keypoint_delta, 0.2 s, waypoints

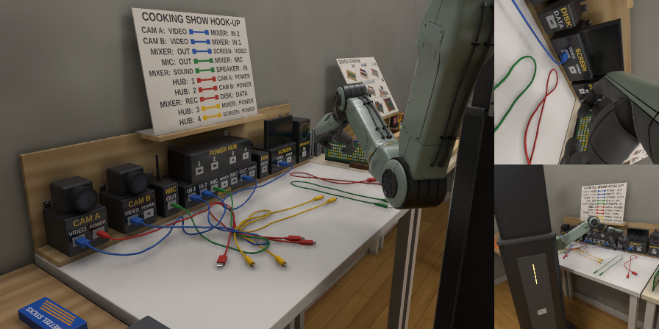R 287 307 1244, 47 77 43, -65 -3 76, 22, tips 22 28 129, 23 85 131, 8 52 88, -14 49 79. Base. Camera 426, 0 27 96, 100 1 0

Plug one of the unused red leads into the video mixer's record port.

R504493520500514450514514470t500500500i499500500m499500502r500500500 B500500500
